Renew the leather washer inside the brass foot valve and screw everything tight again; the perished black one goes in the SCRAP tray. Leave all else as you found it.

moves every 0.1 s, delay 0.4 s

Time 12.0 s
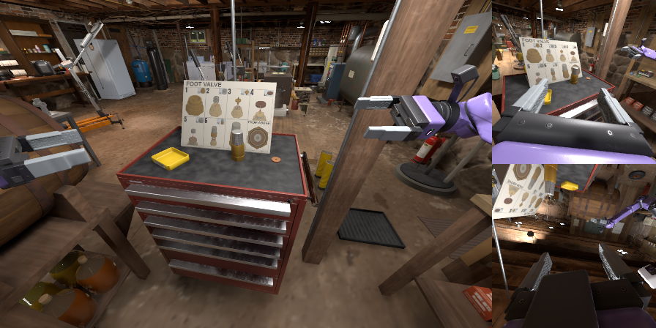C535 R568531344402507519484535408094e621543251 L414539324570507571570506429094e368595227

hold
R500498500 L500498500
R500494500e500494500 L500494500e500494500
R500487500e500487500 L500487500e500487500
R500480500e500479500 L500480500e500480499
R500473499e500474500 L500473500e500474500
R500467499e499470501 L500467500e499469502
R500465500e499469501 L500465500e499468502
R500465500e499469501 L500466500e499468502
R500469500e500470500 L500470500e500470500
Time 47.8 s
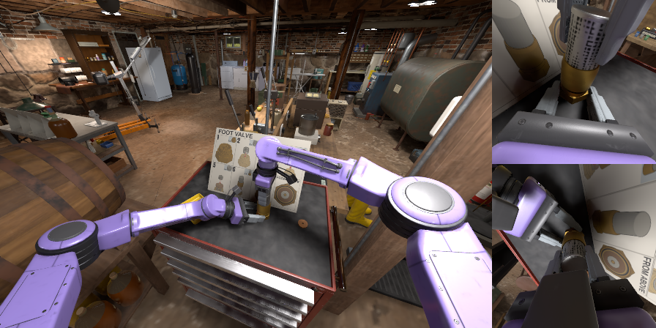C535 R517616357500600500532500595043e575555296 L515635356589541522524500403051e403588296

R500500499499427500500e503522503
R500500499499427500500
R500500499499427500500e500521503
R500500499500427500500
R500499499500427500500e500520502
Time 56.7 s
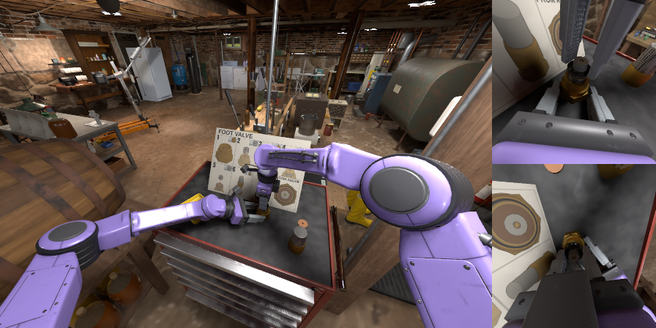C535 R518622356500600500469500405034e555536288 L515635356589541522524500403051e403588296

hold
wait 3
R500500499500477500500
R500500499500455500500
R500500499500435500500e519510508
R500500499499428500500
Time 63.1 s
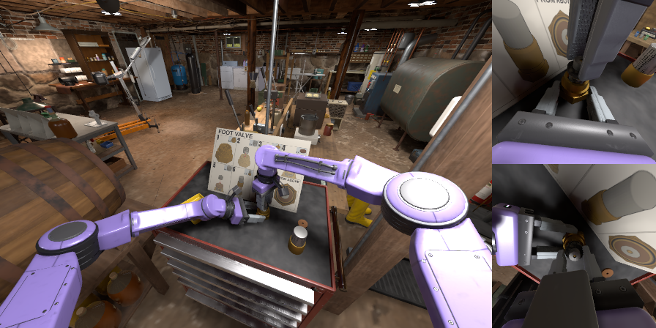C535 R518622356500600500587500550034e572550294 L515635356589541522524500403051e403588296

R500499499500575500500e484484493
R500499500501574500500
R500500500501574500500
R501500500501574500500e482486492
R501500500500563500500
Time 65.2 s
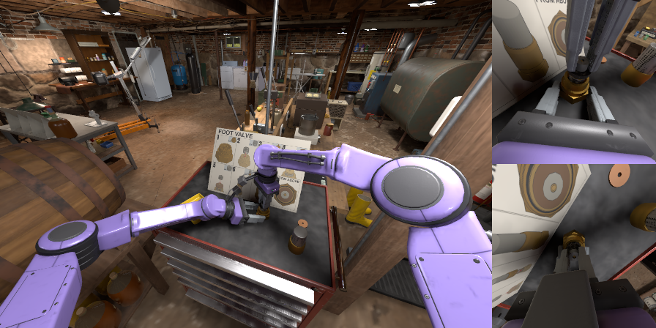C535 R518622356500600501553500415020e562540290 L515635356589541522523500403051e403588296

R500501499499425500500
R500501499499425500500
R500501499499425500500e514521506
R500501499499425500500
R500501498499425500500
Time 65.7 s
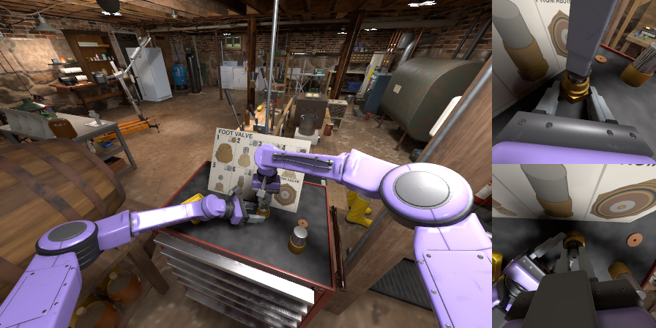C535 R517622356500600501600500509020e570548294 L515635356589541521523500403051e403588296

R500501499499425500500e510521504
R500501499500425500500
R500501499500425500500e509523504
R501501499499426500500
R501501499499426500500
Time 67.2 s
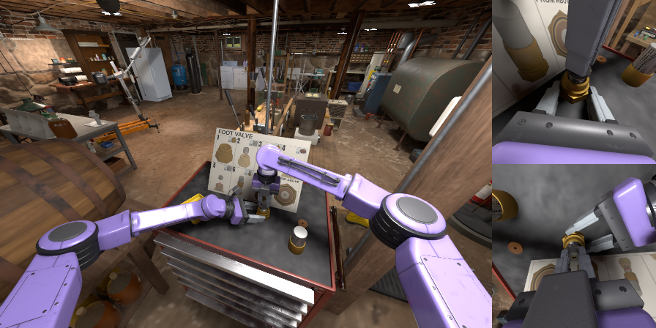C535 R517622356500600501401500513020e578569298 L515635356589541521523500403051e403588296

hold
hold
R500501499
R500501499499500500514
hold
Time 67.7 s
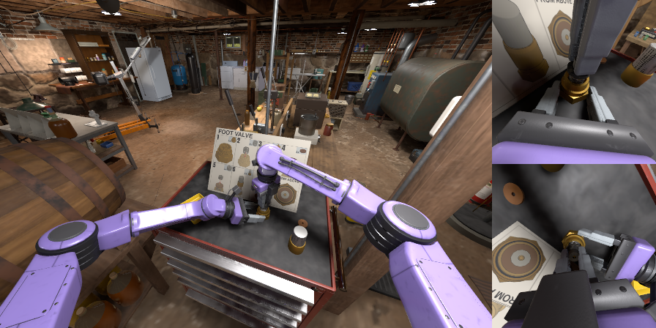C535 R517622356500600501419500441020e578575298 L515635356589541521523500403051e403588296

hold
hold
R500499499500504500500
R500499499500522500500
R500499500500544500500e501489499
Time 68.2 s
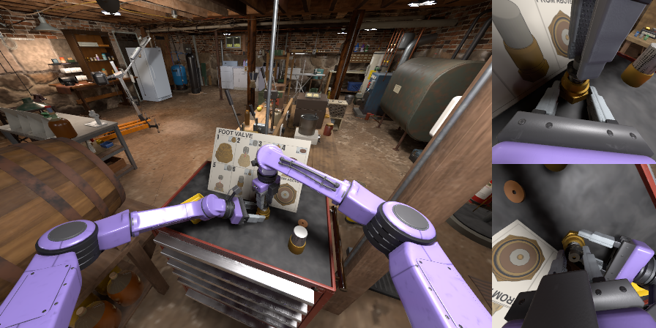C535 R517622356500600500420500440034e578575298 L515635356589541522524500403051e403588296

R500499500500562500500
R500500500500571500500e499482499
R500499500500574500500
R500499499500575500500e499482498
R500499499500575500500
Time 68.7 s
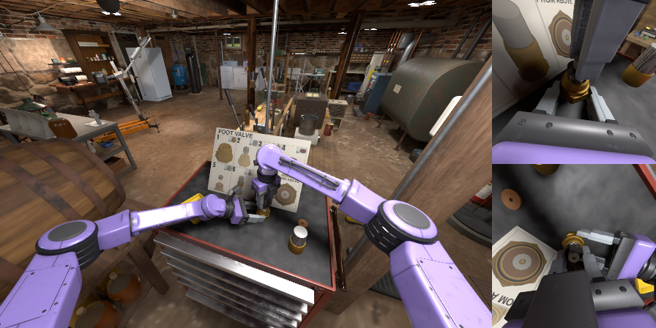C535 R517622356500600500407500463034e578572298 L515635356589541522524500403051e403588296

R500499499500575500500e497482498
R501499500500574500500
R501499500500575500500e495482498
R501499500500575500500
R500500500500575500500
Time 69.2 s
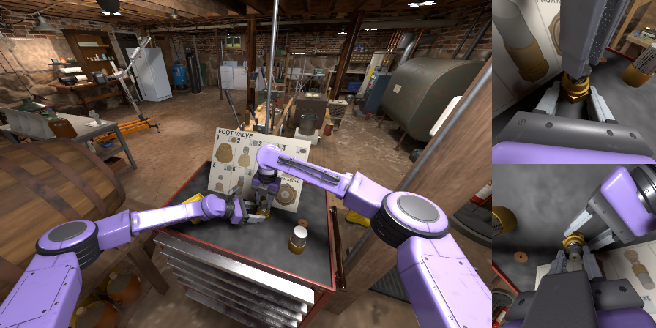C535 R517622356500600500418500557034e578564297 L515635356589541522524500403051e403588296

R500500499500575500500e493481496
R500500499500574500500
R500499499500575500500e492483496
R500499500500575500500
R500499500500575500500
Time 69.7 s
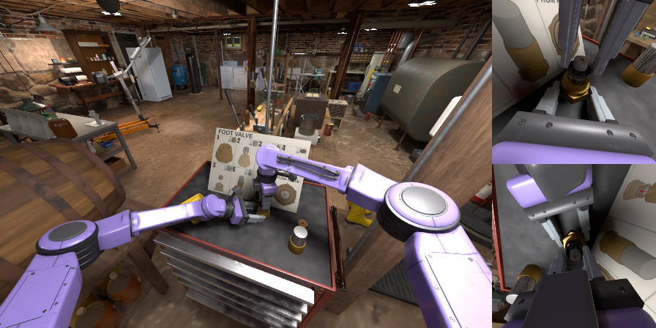C535 R517622356500600500505500600034e575557296 L515635356589541522524500403051e403588296

R500499500500574500500e487482495
R500499500500574500500
R501499500500575501500
R501499500501575501500e487483494
R501499500501575500500
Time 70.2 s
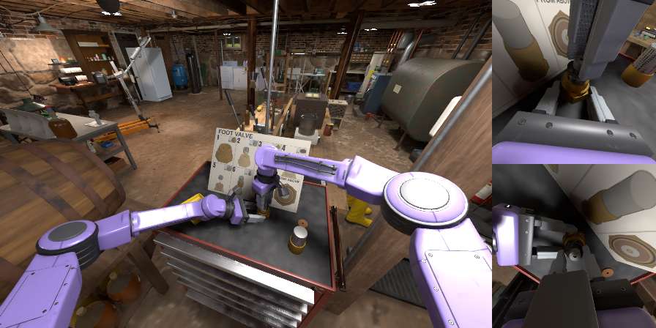C535 R517622356500600500582500558034e572551295 L515635356589541522524500403051e403588296

R500500499500575500500
R500500499500575500500e482485493
R500499500500575500500
R500499500500571500500
R500499500500552500500
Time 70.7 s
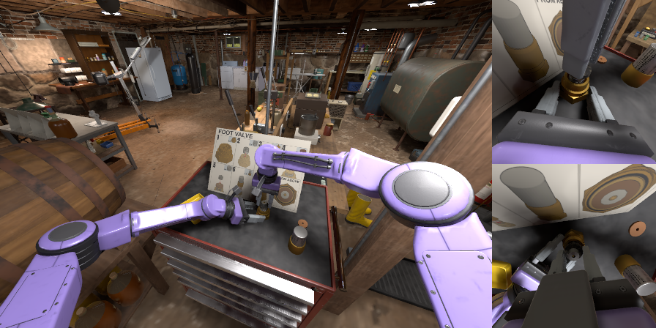C535 R518622356500600500588500453034e565543292 L515635356589541522524500403051e403588296

R500499500501530500500
hold
R500500500500503500466
R500500499
hold
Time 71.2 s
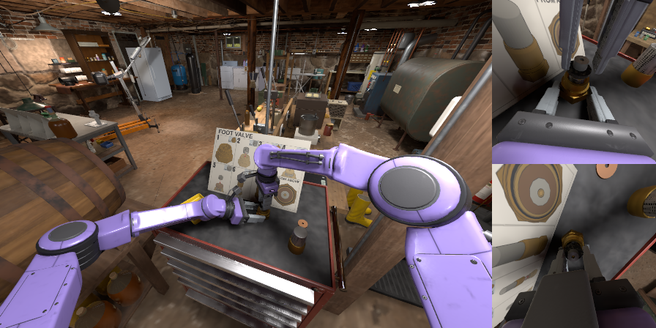C535 R518622356500600500522500402034e559539289 L515635356589541522524500403051e403588296

R500500499500500500500
R500500499500496500500
R500500499500478500500e509505503
R500501499500456500500
R500501499500438500500
R500501499499429500500e521515508
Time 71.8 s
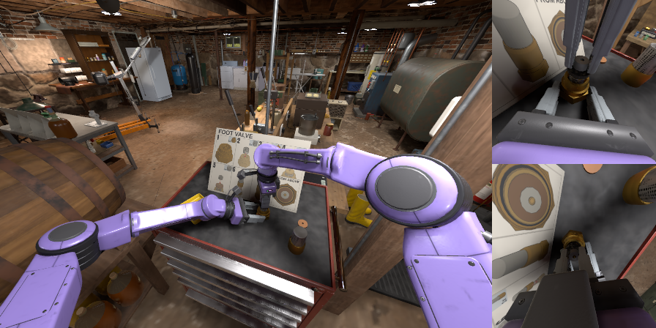C535 R517622356500600500512500401020e558538289 L515635356589541522523500403051e403588296

R500501499499426500500
R500501499499425500500
R500501499499425500500e519519508
R500501499499425500500
R500501499499425500500
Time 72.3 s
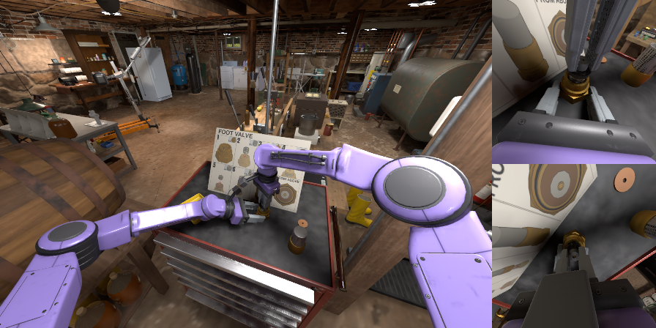C535 R517622356500600501561500421020e563540290 L515635356589541522523500403051e403588296

R500501499499425500500e515521507
R500501499499425500500
R500501499499425500500
R500501499499424500500e512522505
R500501499499424500500
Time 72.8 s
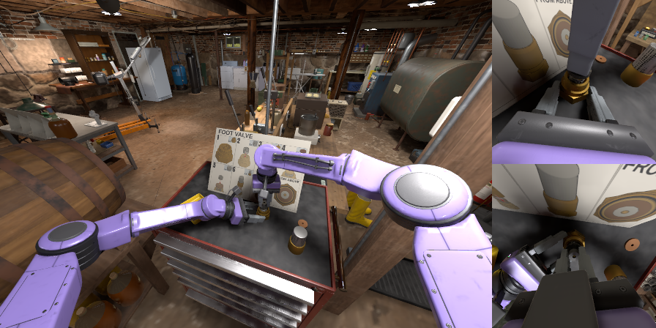C535 R517622356500600500598500519020e570549294 L515635356589541521523500403051e403588296

R500501499499425500500
R501501499499425500500e509521504
R501501499499425500500
R501501499499425500500e508522503
R500501499499425500500
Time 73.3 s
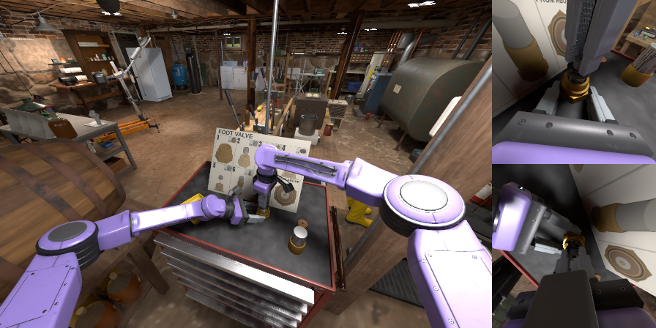C535 R517622356501600500545499589020e574555296 L515635356589541521523500403051e403588296

R500501499500425500500e505521503
R500501499500425500500
R501501499500425500500e505522502
R501501499499425500500
R500501499499425500500
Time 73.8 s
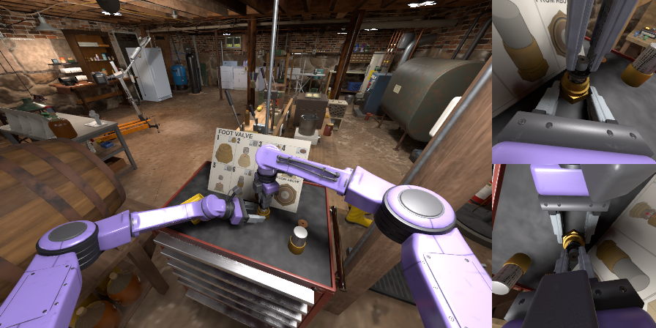C535 R517622356500600500441500581020e577564297 L515635356589541521523500403051e403588296

R500501499499425499500e500521501
R500501499500428499500
R500501499500447500500
R500501499500469500500
hold
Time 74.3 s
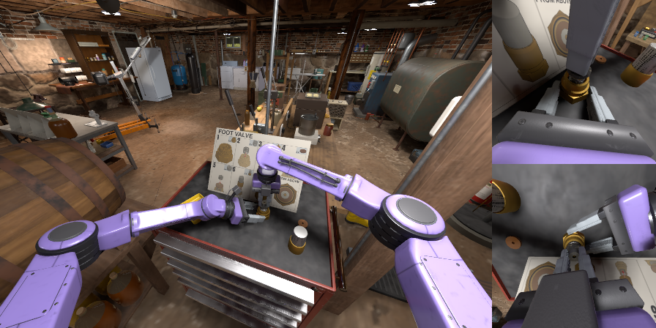C535 R517622356500600501400500503020e578570298 L515635356589541521523500403051e403588296

hold
hold
hold
R500501499499500500514
hold
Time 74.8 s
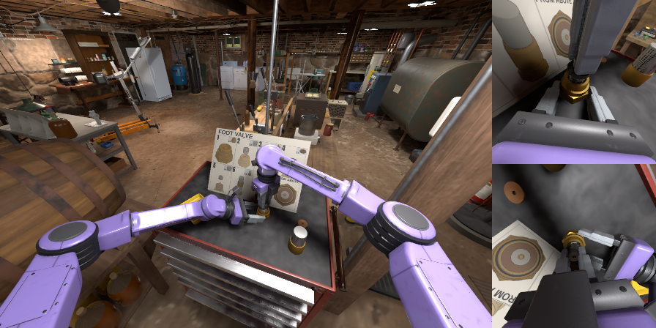C535 R517622356500600501420500440020e578575298 L515635356589541521523500403051e403588296

hold
hold
R500500500500512500500
R500499500500533500500e501493499
R500499500500554500500
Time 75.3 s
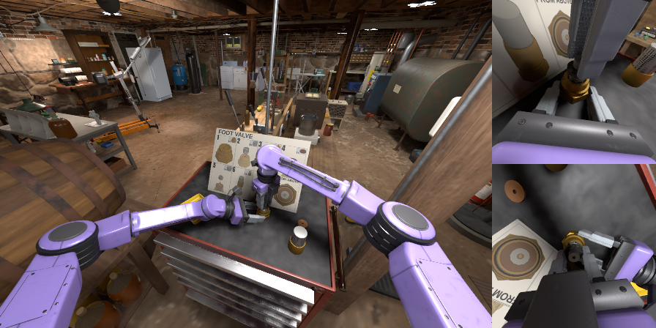C535 R517622356500600500420500440034e578575298 L515635356589541522524500403051e403588296

R501499499500566500500e501485499
R500500499500571500500
R500499499500572500500e500484498
R500499500500573500500
R500499500500573500500
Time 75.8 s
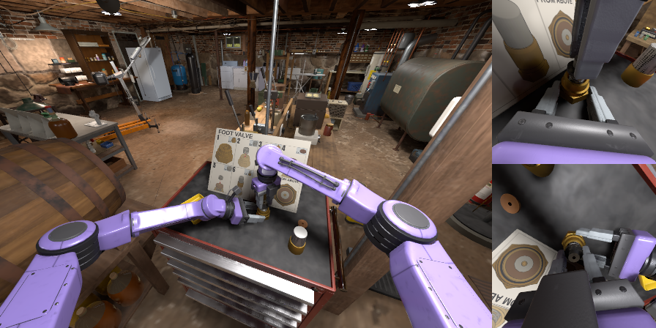C535 R517622356500600500408500462034e578573298 L515636356589541522524500403051e403588296

R500499500500573500500e496481498
R501499500500573500500
R501499499500573500500
R501499499500573500500e495482497
R500499499500573500500
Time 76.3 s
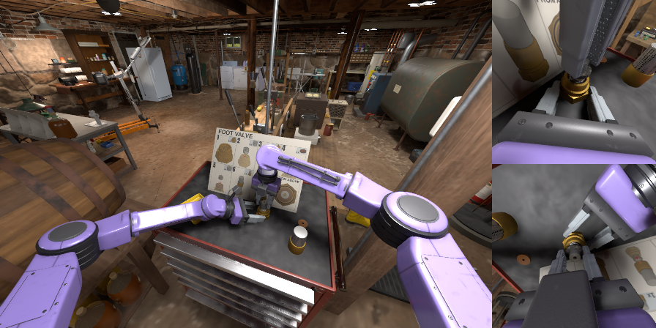C535 R517622356500600500422500562034e577564297 L515635356589541522524500403051e403588296

R500500500500573500500
R500500500500573500500e492482496
R500499500500573500500
R500499500500573500500
R500499500500573500500e490483495
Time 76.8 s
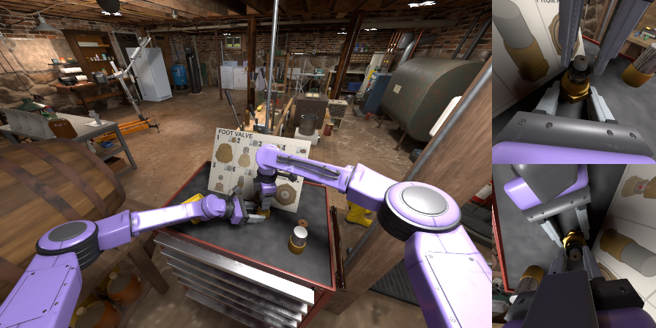C535 R517622356500600500509500600034e575557296 L515635356589541522524500403051e403588296

R501500499500573500500
R501500499500573500500
R500499499500572500500e487483494
R500499500500572500500
R500499500501573500500
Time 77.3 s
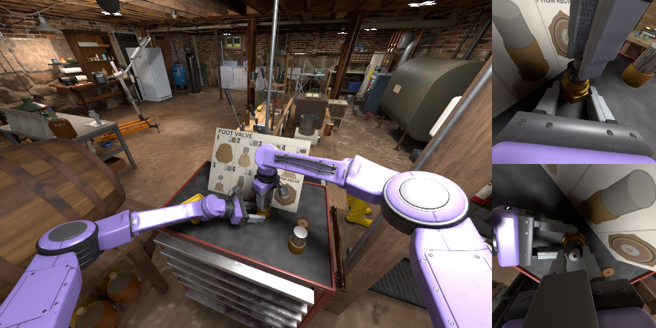C535 R517622356500600500583500556034e572551295 L515635356589541522524500403051e403588296

R500499500501573500500e484484493
R500499500501561500500
R500499500500540501500
hold
R501500500500507500500
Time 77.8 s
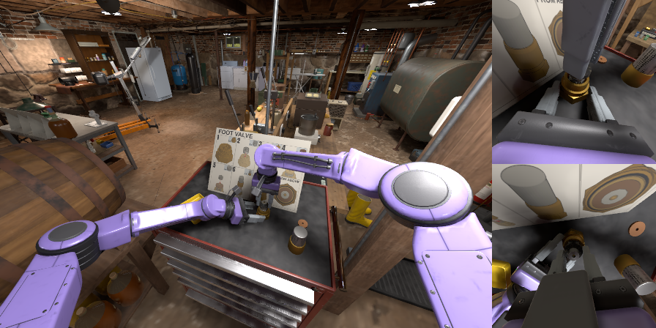C535 R517622356500600500593500463034e567544292 L515635356589541522524500403051e403588296

R501500499500502500466
R500500499
hold
hold
R500500499500488500500
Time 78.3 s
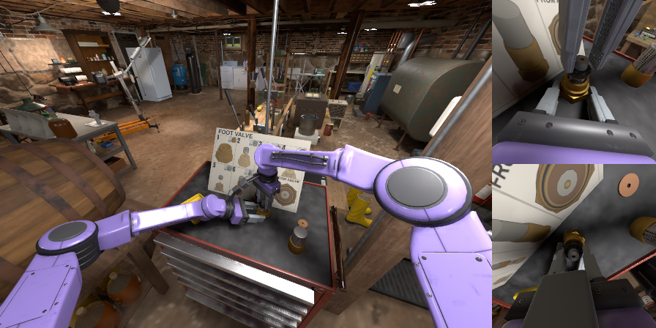C535 R517622356500600500560500420034e563541291 L515635356589541522524500403051e403588296

R500500499500467500500
R500500499500446500500e514512506
R500500499500434500500
R500500499499429500500
R500500499499428500500e516519507
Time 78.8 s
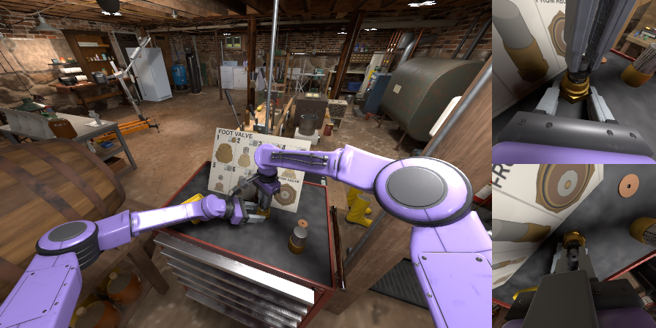C535 R517622356500600500563500422020e563541291 L515635356589541522524500403051e403588296

R500501499499427500500
R500501499500427500500
R500501499500427500500e513519506
R500501499500427500500
R500501499499427500500e511522506
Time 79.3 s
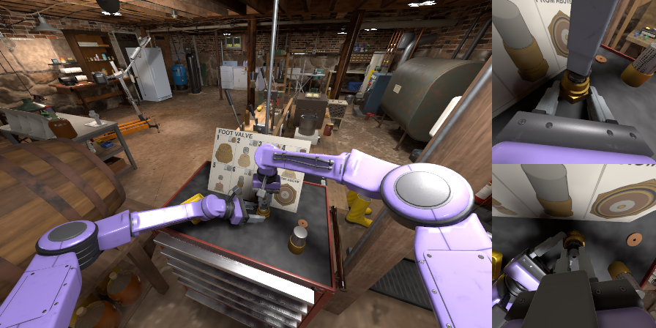C535 R517622356500600500600500499020e568546293 L515635356589541522523500403051e403588296

R500501499499427500500
R500501499499427500500e509522505
R500501499500427500500
R500501499500427500500e508521504
R500501499499428500500
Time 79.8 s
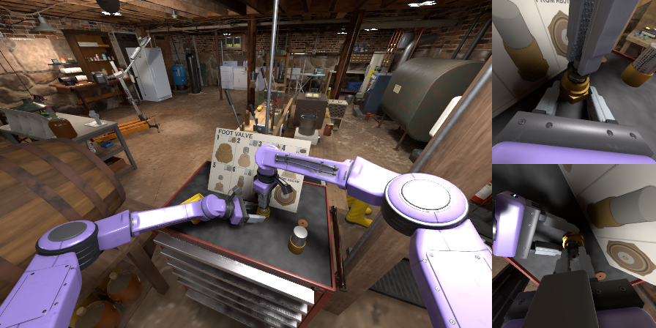C535 R518622356500600501556499583020e574553295 L515635356589541521523500403051e403588296

R500501499499428500500e504521504
R500501499499427500500
R500500499499427500500e503521503
R500500499500427500500
R500501499500427500500
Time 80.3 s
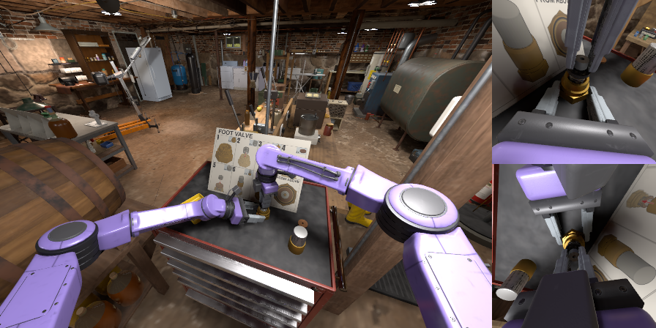C535 R518622356500600501454500589020e577562297 L515635356589541521523500403051e403588296

R500501499500427500500e500519503
R500501499500427499500
R500501499500427499500e499521502
R500500499500439500500
R500498499500460500500
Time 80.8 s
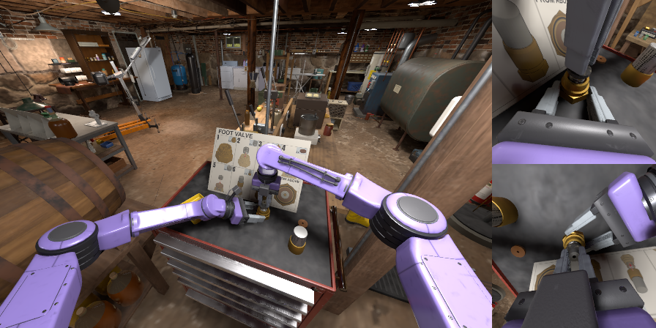C535 R518622356500600500402500520020e578568298 L515635356589541521523500403051e403588296

R500497499
hold
hold
hold
hold
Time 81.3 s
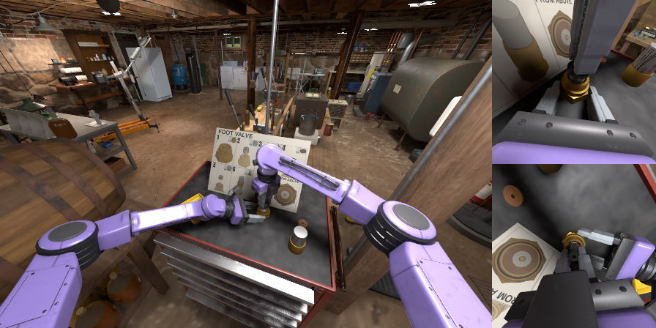C535 R518622356500600501418500443020e578574298 L515635356589541521523500403051e403588296

R500496499
R500493498
R502489493500503500500
R505488486499508500500
R509493475499517500500
R513502467499525500500e532494489
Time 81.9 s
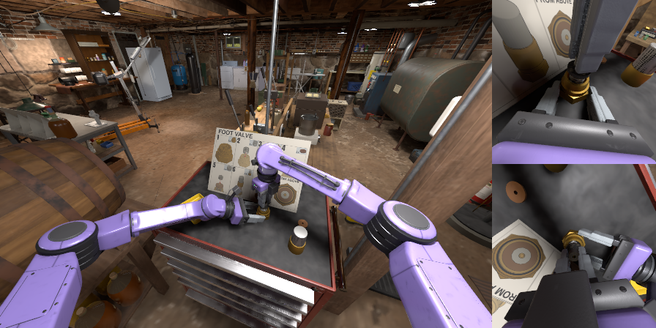C535 R517620356500600501420500441020e578574298 L515635356589541521523500403051e403588296

R514518462500532500500e533501489
R514533463500535500500
R511543470499534500500
R508547478499530500500
R504541486499522500500
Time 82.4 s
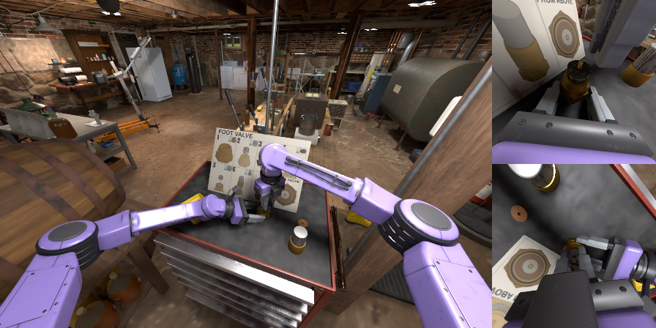C535 R521619348500600501408500460020e587571296 L515635356589541522524500403051e403588296

R502532493500515500500
R500520497e502510500
R500512499e500508500
Re500506500
hold
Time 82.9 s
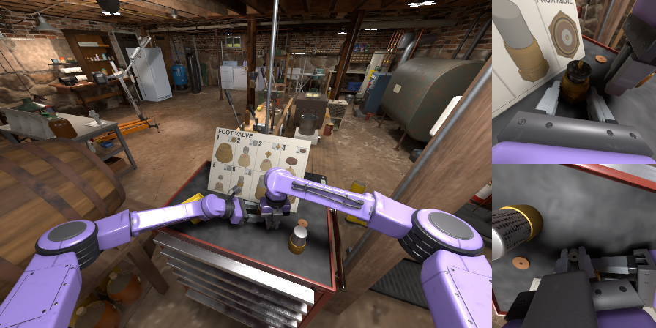C535 R524634339500600500400500495020e593574293 L515635356589541522524500403051e403588296

hold
hold
R500500499500500500522 L500499500500500500524
hold
hold
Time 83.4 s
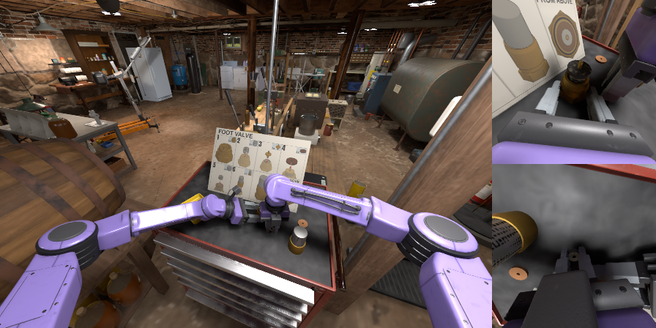C535 R524638339500600500400500499020e594577293 L515635356589541522524500403051e403588296

hold
R500498500500502500500
R500495500500505500500 L498499499
R501488500500511500500 L496497499
R503480500500519500500 L494494498
R507470501500530500516 L493490498499500501500
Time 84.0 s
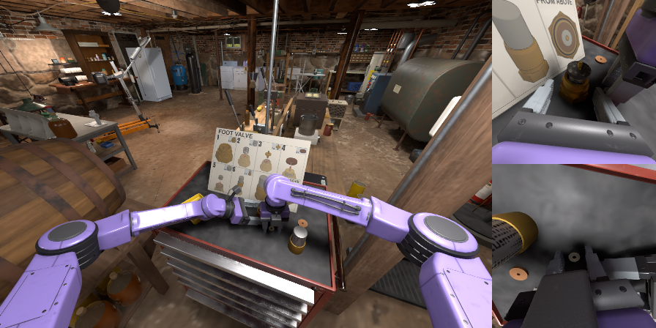C535 R524638339500600500400500499042e594577293 L515635356589541522524500403075e403588296

R511462502500542500500e505471495 L493487497498499503500
R519460504500551500500e510469491 L494485497497497507491
R528461507500559500500e514469487 L497485496495496511500
R537470509500563500500e518472484 L500483497494495514500
R545480510500564500500e520476482 L503482499492493518500
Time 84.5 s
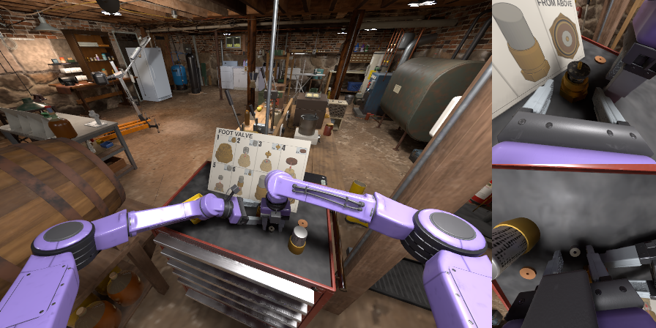C535 R525632339500600500402500522058e595570292 L514633356589541522524500403075e401585295

R549492511500565500500e522484481 L505481500491491520500
R550503511500565500500e521489482 L505481501491489522500
R547514509500564500500e519494484 L505481502492488522500
R540524508500563500500e515499488 L504481502493487522500
R531531506500559500500e510503493 L503482502494488520500
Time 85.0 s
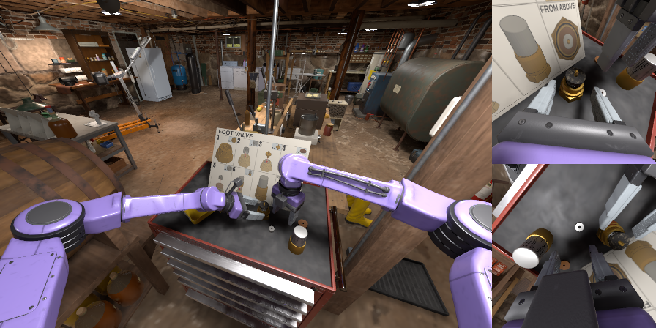C535 R537620342500600500447500585058e601560286 L513627355580556523530497405066e407562297

R521534504500552500500e506506497 L503484501495489518500
R513531503500542500500 L502487500496492514500
R507523502500530500500 L502490500497494510500
R503514501500518500500 L501494500498496507500
R501507500500509500500
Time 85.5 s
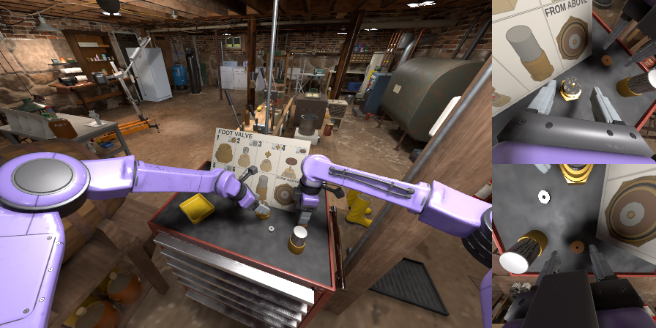C535 R553627345500600500528500596058e607560282 L515620355557578527545497411066e427537293

hold
hold
hold
hold
R499501500 L501502500
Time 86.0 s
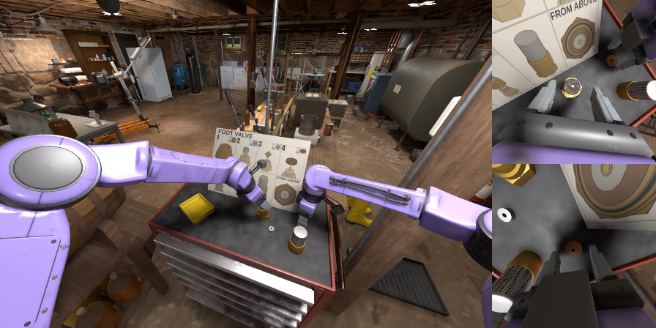C535 R556634346500600500559500581058e607561282 L516617355546585527552500414066e435532291

R499502499500500500494 L502505501500500500490
R499505499 L505509502
R500507499 L507512504
R500509499 L508514505
R500509499 L508515505
R500508499 L506512504
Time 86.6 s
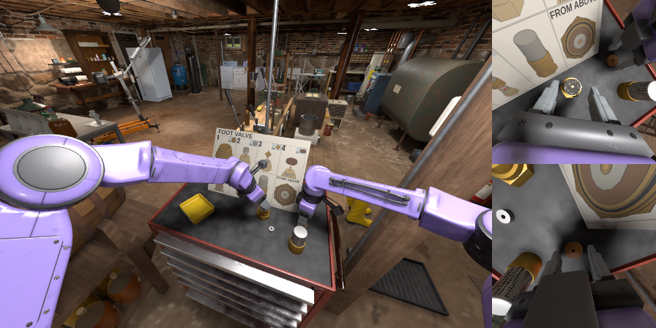C535 R556635346500600500559500580052e607561282 L516617356545585527552500414056e435532291

L504509503e507504503
R499503499 Le505501500
L501502500
hold
R500500500
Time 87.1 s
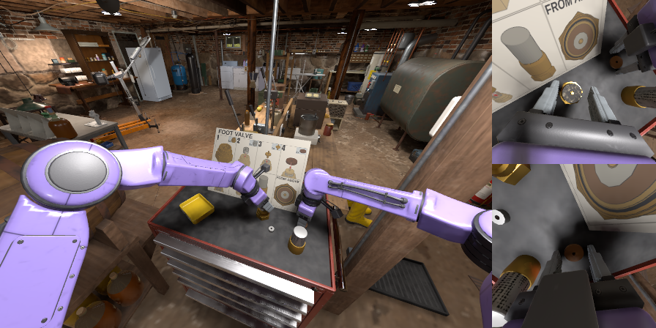C535 R555638345500600500559500580052e607562282 L519623357545585527552500414056e439536293

hold
R500500500500500500460 L500500500500500500460
R500500500500500500460 L500500500500500500460
R500500500500500500460 L500500500500500500461
R500500500500500500490
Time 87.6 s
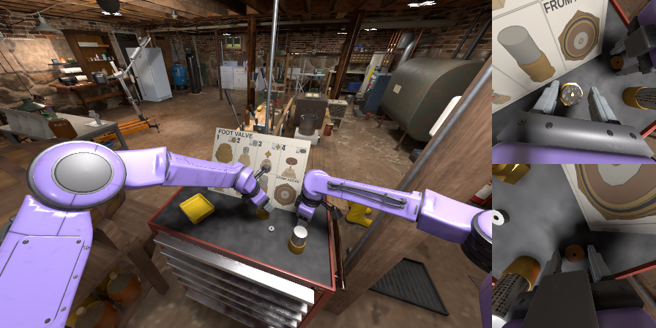C535 R555638345500600500559500580052e607562283 L519623358545585527552500414056e440536293

R500500500500500500490
R500500500500500500490
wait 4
R500497500501498500500 L500498500
R500493500501495500500 L500495500
R499486500500490500500 L500490499
R498480500500485500500 L499486499
R492473501500478500500e497494501 L495483500500499500500
R485467504500471500500e493494504 L489482501500497500500
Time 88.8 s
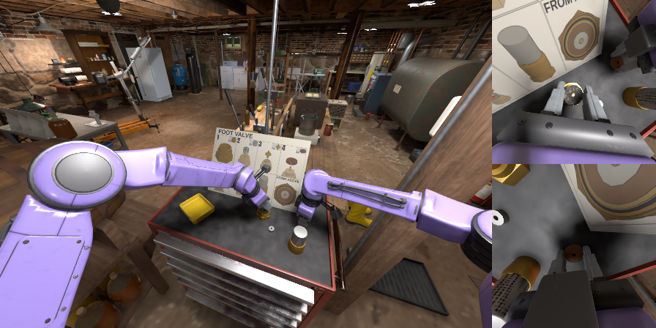C535 R555638345500600500559500581035e607562283 L519623358545585527552500414036e440536293

R474463507500464499500e485494510 L477484502500494500500
R465462510500459499500 L465487503499490501500e479487489
R460465511500458499500 L450494505499487501500e474486487
R460469511500461500500 L439499506498484502500
R467477509500469500500 L432505506499482502500
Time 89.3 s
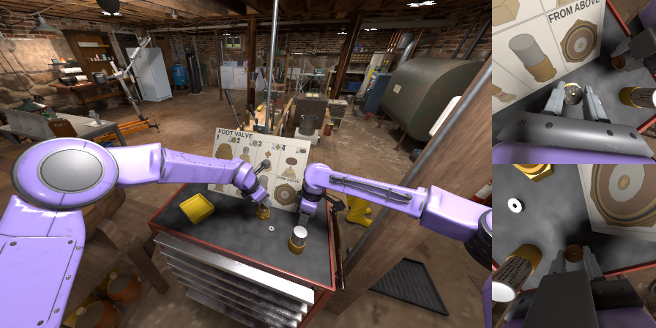C535 R553629346500600500536500593035e605560283 L518618358544585528553500415036e437532291

R476484506500478500500 L430508506499480501500
R487491503500487500500 L429510506500480501500
R494495501 L429510507500479501500
R498498501 L429510507501480500500e487488483
L429511507501480500500e490490484
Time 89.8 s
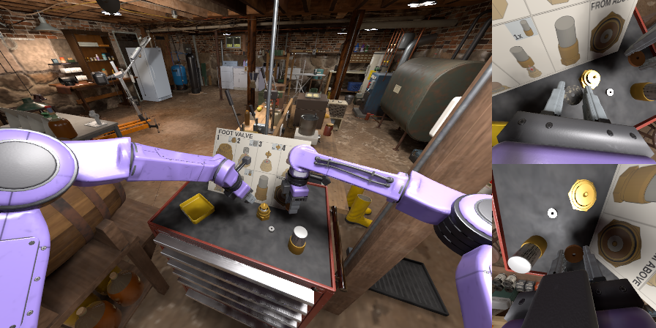C535 R540618350500600500489500599035e597558288 L500616359539586534566500425036e429528287

L431512507502480500500e492491487
L435513506502481500500e494494490
L446513505502483499500e499496495
L457514504502485499500e503497498
L472513503502489499500e507499501
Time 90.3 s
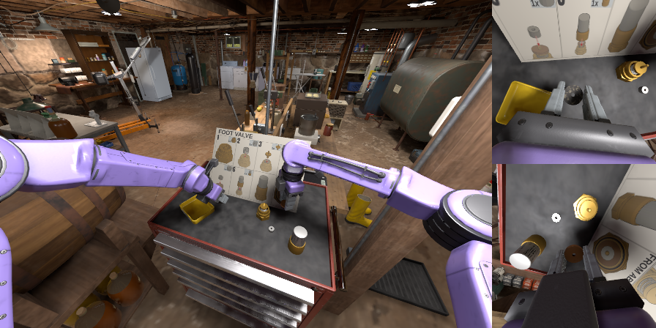C535 R537615351500600500478500597035e594557290 L473620362528586543584500446036e422524280

L484511502501493500500e508500503
L493507501
hold
hold
hold
